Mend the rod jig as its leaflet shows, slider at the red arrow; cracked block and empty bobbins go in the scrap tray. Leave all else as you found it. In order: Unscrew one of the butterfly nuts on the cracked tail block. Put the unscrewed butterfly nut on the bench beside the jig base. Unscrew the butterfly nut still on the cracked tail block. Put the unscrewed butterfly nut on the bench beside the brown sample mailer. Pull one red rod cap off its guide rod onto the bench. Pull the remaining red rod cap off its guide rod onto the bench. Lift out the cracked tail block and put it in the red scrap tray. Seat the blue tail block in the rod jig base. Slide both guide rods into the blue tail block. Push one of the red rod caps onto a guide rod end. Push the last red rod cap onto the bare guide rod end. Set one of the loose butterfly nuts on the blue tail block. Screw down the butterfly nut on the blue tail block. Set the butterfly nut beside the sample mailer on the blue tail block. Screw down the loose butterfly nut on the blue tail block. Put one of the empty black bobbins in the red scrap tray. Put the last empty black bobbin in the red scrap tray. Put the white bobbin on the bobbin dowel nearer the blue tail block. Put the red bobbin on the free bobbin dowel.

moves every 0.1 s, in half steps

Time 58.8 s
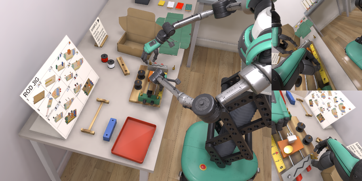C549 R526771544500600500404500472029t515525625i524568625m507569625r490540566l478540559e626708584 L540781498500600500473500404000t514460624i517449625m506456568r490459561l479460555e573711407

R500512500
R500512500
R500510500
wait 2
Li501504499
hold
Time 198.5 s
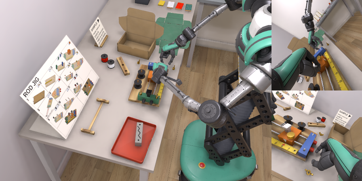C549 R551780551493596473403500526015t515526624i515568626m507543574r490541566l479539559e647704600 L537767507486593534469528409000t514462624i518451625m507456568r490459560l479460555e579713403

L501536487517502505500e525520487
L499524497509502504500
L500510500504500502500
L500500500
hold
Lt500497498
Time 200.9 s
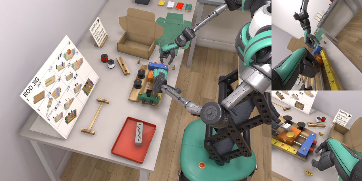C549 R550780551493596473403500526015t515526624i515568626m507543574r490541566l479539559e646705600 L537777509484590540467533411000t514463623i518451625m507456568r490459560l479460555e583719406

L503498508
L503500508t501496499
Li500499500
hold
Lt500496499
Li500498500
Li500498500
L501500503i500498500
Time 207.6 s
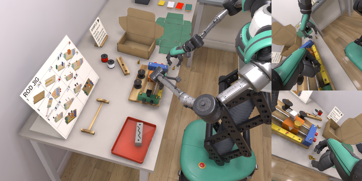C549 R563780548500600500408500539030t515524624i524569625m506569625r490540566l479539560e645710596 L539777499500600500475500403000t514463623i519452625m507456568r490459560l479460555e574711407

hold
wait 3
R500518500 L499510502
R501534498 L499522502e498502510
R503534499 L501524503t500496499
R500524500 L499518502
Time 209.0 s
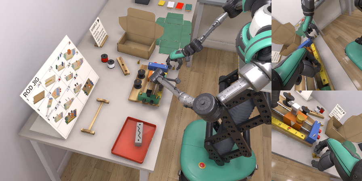C549 R563787548500600500408500539030t515524624i524569625m506569625r490540566l479539560e645713594 L539781499500600500476500403000t515462623i519451625m507456568r490459560l479460555e574711409

R498500504
Lt500497499
hold
Li500498500
Lt500496499i500499500
Rt500502500i500498500m500498500 Lt500495500
Rt500504500i500496500m500495500 Lt500494500i499500500
Ri500496500
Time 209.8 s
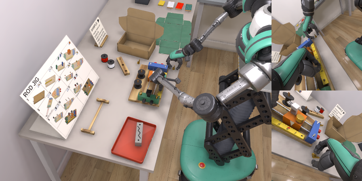C549 R563787548500600500408500539026t515526624i524567625m506567625r490540566l479539560e645712595 L539781499500600500476500403000t515462624i519451625m507456568r490459560l479460555e574711409

Rt500503500i500496500m500495500 Lt500494499i499501499
Rt500503500i500496500m500495500 Lt500494499
Rt500503500i500496500m500495500
Rt500503500i500496500m500495500 Lr500500501l500500501
Rt500503500i500496500m500495500 Lt500495499i500501500m500500501l500501501
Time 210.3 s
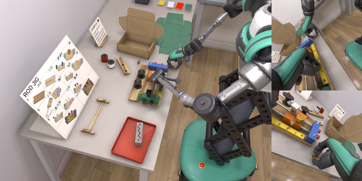C549 R563787548500600500408500539014t515531624i524561625m506559625r490540566l479539560e645712594 L539781499500600500476500403000t515462625i517451625m507456568r490459561l479460555e574711409

Rt500503500i500495500m500495500 Li500500499m500500502r500500502l500501502
Rt500504500i500495500m500495500 Lm500500503
Rt500499500i500495500m500500499
Rt500502500i500499500m500498499 Lt500496499i500499500r500501501
Rt501508498i499498499m500496498r500500499l500500499 Lr500501501l501500501
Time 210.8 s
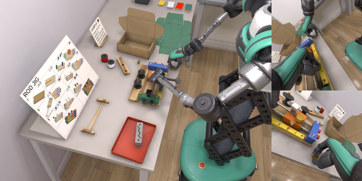C549 R563787548500600500408500539010t515531625i524556626m506556625r490540566l479539560e645712595 L539781499500600500476500403000t515462625i517451625m507456571r490459563l478461557e574711409

Rt501512496i499497498m499495498r500500497l500500497 Lm500500501r500500501
Rt501510497l501500497 Lr500500501
R497498501i499495498r500500497 Ll500500501
R497492501r500500497l501501498
R497484501l500500498
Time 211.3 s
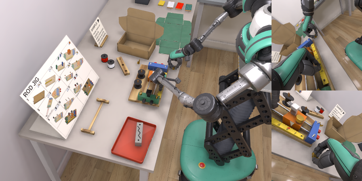C549 R563787548500600500408500539007t516534624i524557625m506555625r490540563l479539557e645712595 L539781499500600500476500403000t515462625i517451625m507456572r490460564l479461558e574711409

R498480499t500508498m500496499r500500497l500500498 Lt500497499
R498476499t500499500i500501500m501500500r500500497l500500498
R497476501t500500501i500500501m500499500l500501498
R497484501t499495503i501502502m501501502r500500506l500499505 Lt500496499
Rt499499502i501498501m500499502l500499506 Ll500500499
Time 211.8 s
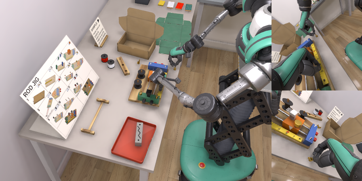C549 R563781548500600500408500539000t516539623i523554625m506551624r490540560l479540554e646710596 L539781499500600500476500403000t515462624i517451625m507456572r490460564l479461558e574711409

Rt499502501i500497500 Lm500500499r500500499
Rt500505500m500499500 L497500501
Rt500501500i500499500
Rt501505498i499497499m500497498r500500499l500500499
Rt501510496i499495498m499495497r500500497l501500497 Lt500497499
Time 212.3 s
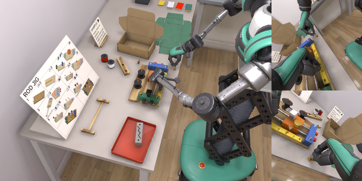C549 R563781548500600500408500539000t515540625i524551625m506551626r490540566l479539559e646710596 L539781499500600500476500403000t514462625i517451625m507456571r490460563l478461557e574711409

Li500498500
Rt501507498i499497499m500497499r500500497l501501497
Rt500503500i500499500m500499500r500500497l500500498
Rl500501498 Lt501497499i500499500
Rr499501498
Ri499498499m500498499
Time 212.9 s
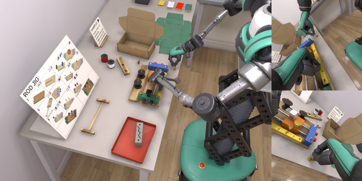C549 R563781548500600500408500539000t515541625i524550625m506550625r490541560l479540554e646710596 L539781499500600500476500403000t514462624i518451625m507456571r490460563l478461557e574711409

Rr500501500 Lt501496499m500500499
Rl500500501 Lr500500499l501500499
hold
hold
R500498500
hold
hold
R500498500
hold
Lt501497499i501499500
hold
hold
Lm500500499
Li500499500r500499499
R501500498 Ll500499499
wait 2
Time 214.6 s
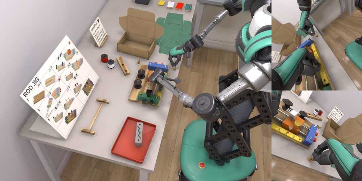C549 R563781548500600500408500539000t515541625i523551625m506550625r490541560l478540555e646710596 L539781499500600500476500403000t514462624i519451625m507456570r490459562l479460556e574711409

hold
hold
hold
Lt501496499m500500499
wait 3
Li500498500
Li500498500
Li500498500
Lt501497499i500498500
Li500498500
Li500498500
Lt501497498i500499499
Lr500500499
Li500499500
Rt500500499i500501500m500502499r500500501 Lt500496499i500498500
Rt500492500i501510501m500510500r500499503l501499502 Li500498500
Rt500485500i501516501m500516500r500499505l500499504 Li500498500
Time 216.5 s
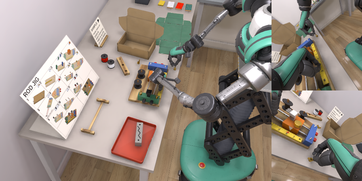C549 R563781548500600500408500539003t515538624i524556626m506556625r490541562l479540556e646710596 L539781499500600500476500403000t514462623i519451625m507456569r490459561l479460555e574711409

Rt500485500i500516500m500516500l500499504 Li500498500l500500499
Rm500510500l500500502 Li500498500
Li500498500
Li500498500
Li500498500
R503500499500496500500 L503506499i500498500
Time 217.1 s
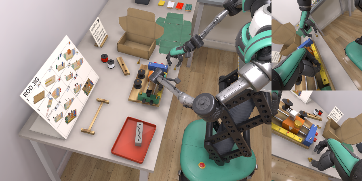C549 R563781548500600500408500539029t515525624i524569625m506569625r490540565l479539559e646710596 L539781499500600500476500403000t514462623i519451625m507456569r490459561l478460555e574711409

R505500498500488500500 L503512499i500498500
R508502497500480500500 Li500498500
R508506497498474499500 L503512499i500498500
R504514500498478499500 Li500498500
R503524499500484500500 Lt501497499i500498500
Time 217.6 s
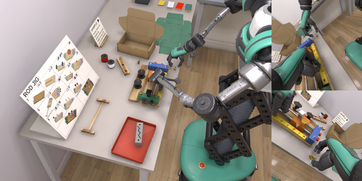C549 R564782547500600500403500523029t515525624i524569625m506569625r490540565l479539559e648708598 L539781499500600500476500403000t514462623i519451625m507456569r490459561l478460555e574711409

R503528499500492500500 Li500498500
R500524500 Li500498500
R500514500 Li500498500
Li500498500
Lt501496499
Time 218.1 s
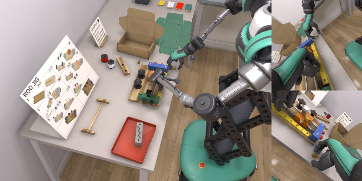C549 R565787547500600500402500519029t515525624i524569625m506569625r490540565l479539559e648709598 L539781499500600500476500403000t514462623i519451625m507456569r490459561l478460555e574711409

Lt501495499i500500499
Rt500501500i500498500m500499500 Li499500499
Rt500504500i500495500m500496500 Lt501494499i499501499
Ri500495500
Rt500504500i500495500m500496500 Lt501493499
Rt500503500i500495500m500496500 Lt501493499
Rt500503500i500495500m500496500 Li500501499
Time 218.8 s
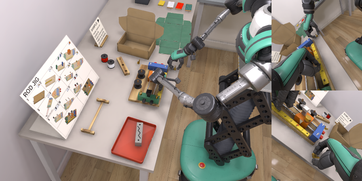C549 R565787547500600500402500519018t515530624i524562625m506564625r490540565l479539559e648709598 L539781499500600500476500403000t514462624i518452625m507456569r490459561l478460555e574711409

Rt500503500i500495500m500495500
Rt500503500i500495500m500495500 Ll500500501
Rt500504500i500494500m500495500 Lt501494499i500501500r500500501
Rt500504500i500494500m500495500 Li500500499m500500501
Rt500499500i500499499m500495500 Lt501495499
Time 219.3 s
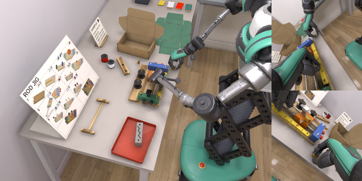C549 R565787547500600500402500519008t515533625i524555626m506557626r490540565l479539559e648709598 L539781499500600500476500403000t514461624i517450625m507456569r490459561l478460555e574711409

Rt500505499i499497499m500499499 Li500501500r500500501l501501501
Rt501511497i498496498m500497498r500500498l500500498 Lt501497499i500499500m500500502r500500502
Rt501513496r500500497l501500497 Ll501501502
Rt501508497m500497498 Lt501496499i500500499l500500501
R497498501t500505498r500500497l501501498
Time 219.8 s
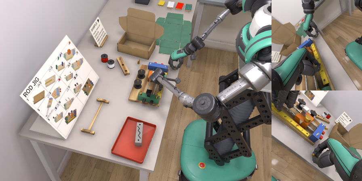C549 R565787547500600500402500519003t516537623i523554625m506556625r490540563l479539557e648709598 L539781499500600500476500403000t514461624i517451625m507456571r490459563l479461557e574711409

R497496501t500504499i500496499m500497499r500500497l500500498
R497490501l500501498 Lt501496499
R497480501t501505499i500497499r499501498l500501498 Lt501497499i500499500
R497474501t501506499i499496499m500497499r499501498l500501498
R497474501r500501498l500501498
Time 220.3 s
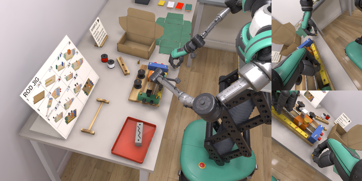C549 R565783547500600500402500519000t515538623i524552625m506554625r490541559l479541554e648707599 L539781499500600500476500403000t514462624i517451625m507456571r490459563l479461557e574711409

R500482500r500501498l500501498 Lt501496499i501500500
Rt501506498r500501498 Lm500500499r500500499l500500499
hold
Rr500501499l500500499
Li500499500
hold
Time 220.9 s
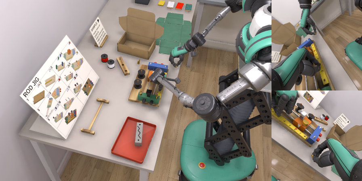C549 R565781547500600500402500519000t515538624i523551625m506554625r490543556l478542551e648706599 L539781499500600500476500403000t514462624i518451625m507456570r490459562l478461556e574711409

R497500501
R495500502
Lm500500499
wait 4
Lt501497499
hold
hold
Lt500496499r499500499l501499499
Lm500500499
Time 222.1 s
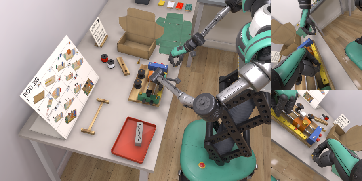C549 R564781547500600500402500519000t515538624i523551625m506554625r490543556l478542551e648707599 L539781499500600500476500403000t514462624i519451625m507456569r490459562l479460556e574711409

R496508500 Lr500500499
R492518503 Lr500500499l500500499
R490524502
R490524502
R492522503
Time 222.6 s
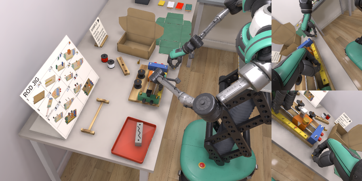C549 R563786548500600500402500519000t515538624i523551625m506554625r490543556l478542551e647709598 L539781499500600500476500403000t514462624i519451625m507456569r490459561l478460555e574711409

R497518503
R499510502
Rt501507497i499496498
Rt501509497m499496498 Lt501497499
Rt501510496i499495497
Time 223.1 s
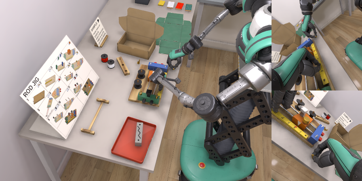C549 R562786548500600500402500519000t515539623i523551625m506554625r490543556l478542551e647709597 L539781499500600500476500403000t513462624i519451625m507456569r490459561l478460555e574711409

R497500501500500500500i499495498
Li500498500
Li500498500
Li500498500
Lt500497499i500498500
Rt502508497i499497498m500497498 Li500498500
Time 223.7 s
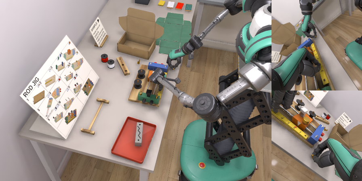C549 R562786548500600500402500519000t514539623i523551625m506554625r490543556l478542551e647709597 L539781499500600500476500403000t514462623i519451625m507456569r490459561l478460555e574711409

Rt501501499i500503499m500502499r500499502l500500502 Li500498500
Rt501492501i502511501m501509501r500498507l501497505 Li500498500
Rt500488502i500514501m501511501r500498508l501498507 Li500498500
Rt500487502i500512501m500509501r500499506 Li500498500
Rt500489501i499506500r500499503l500500503 Li500498500
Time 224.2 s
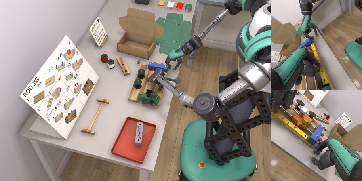C549 R562786548500600500402500519021t515529624i524566625m506565625r490540565l479539558e647709597 L539781499500600500476500403000t514462623i519451625m507456569r490459561l478460555e574711409

Rt500492501r500500502l500500502 Li500498500
Rt500494501 Li500498500
R500506500 Li500498500
R502512501t501498500 Li500498500
R504516502t501499500 Li500498500
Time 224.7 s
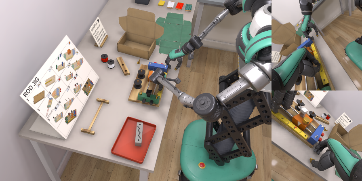C549 R562786548500600500402500519027t514524624i524567625m506566625r490540566l479539560e647709597 L539781499499600500476500403000t513462623i519451625m507456569r490459561l478460555e574711409

Rt501500501 Li500498500
Rt501500501 Lt501497499i500498500
Rt501500501 Li500498500
Li500498500
R501510503t502501501 Lt501496499i500499499
R501502503
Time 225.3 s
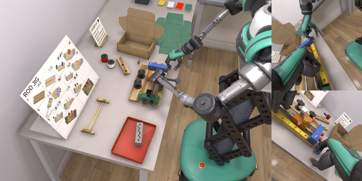C549 R562786548500600500402500519024t515527624i524567625m506566625r490540566l479539560e647709597 L539781499499600500476500403000t513462623i519451625m507456569r490459561l478460555e574711409

R504494502500500500500 Lt501495499i499500499
R512494499 Lt501494500
R517494496 Lt501494500i499501500
R519498495t499501499
R514498497
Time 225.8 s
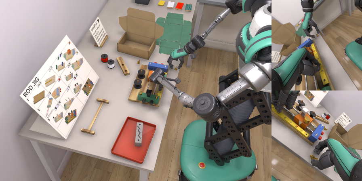C549 R565785547500600500402500519025t516526625i524567625m506566625r490540566l479539560e649708598 L539781499500600500476500403000t513461624i517450625m507456569r490459561l478460555e574711409

R506500501 Lt502494499i501503499
hold
Li500504499
Lt502493498i500505498
R498504499500498500500 L503514499
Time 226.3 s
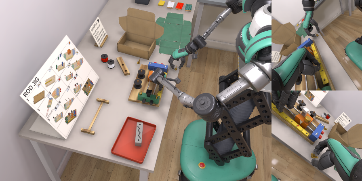C549 R567785547500600500402500519024t515527624i524567625m506566625r490540566l479539560e650708598 L539781499500600500476500403000t514460625i517451625m507456569r490459561l478460555e574711409

R496510500500496500500 Lt501496499i500501499l501500501
R493514501500494500500 Li499500500m500500502r500500502l501501502
R495516502 Lm500500503r500500503l500501503
R497512501 Lm499500504r500500503
Lt502494499i501502499
